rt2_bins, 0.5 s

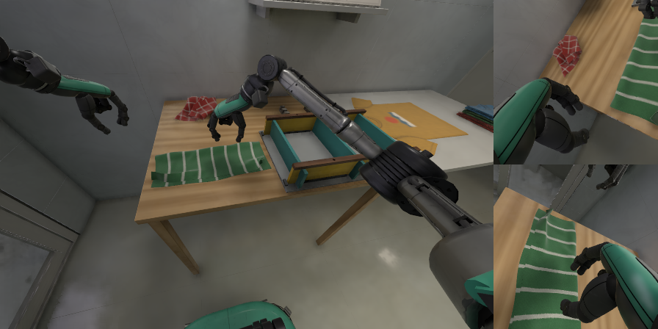R 594 -77 885, 0 0 -100, 36 93 0, 49, tips 15 15 124, 23 79 125, 7 79 125, -10 41 66, -21 39 60. L 640 225 929, 0 0 -100, -81 59 0, 30, tips 15 -24 124, 24 -69 125, 6 -69 125, -10 -40 66, -21 -39 59. Base. Head -14 33. Camera 189 -21 1197, 66 -20 -73, -23 -97 6

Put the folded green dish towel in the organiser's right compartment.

0 136 160 119 127 127 192 100 128 124 128 128 130 128 128 131 128 128 128 128 128 128 128 128 128 128 128 128 128 176 128 128 128 128 128 128 128 128 128 128 128 128 128 128 128 128 128 128 128 128
